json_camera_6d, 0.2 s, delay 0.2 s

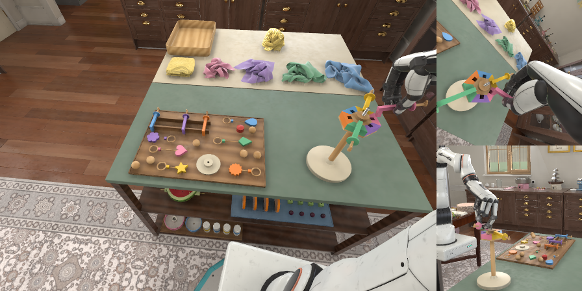R 514 -115 619, 19 68 71, 5 -73 69, 5, tips 22 53 176, 34 80 178, 9 79 178, -14 61 80, -31 60 72. Base. Camera 1513, 0 -62 -79
{"arm": {"position": [0.514, -0.115, 0.619], "rotation": [-0.981, 0.099, 0.170, 0.046, -0.726, 0.686], "gripper": 0.005, "thumb": [0.022, 0.053, 0.176], "index": [0.034, 0.080, 0.178], "middle": [0.009, 0.079, 0.178], "ring": [-0.014, 0.061, 0.080], "little": [-0.031, 0.060, 0.072]}, "base": [0.000, 0.000, 0.000]}

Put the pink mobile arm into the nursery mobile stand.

{"arm": {"position": [0.513, -0.110, 0.633], "rotation": [-0.979, 0.118, 0.167, 0.037, -0.701, 0.712], "gripper": 0.000, "thumb": [0.027, 0.089, 0.160], "index": [0.030, 0.063, 0.171], "middle": [0.007, 0.061, 0.169], "ring": [-0.014, 0.062, 0.080], "little": [-0.031, 0.060, 0.072]}, "base": [0.000, 0.000, 0.000]}
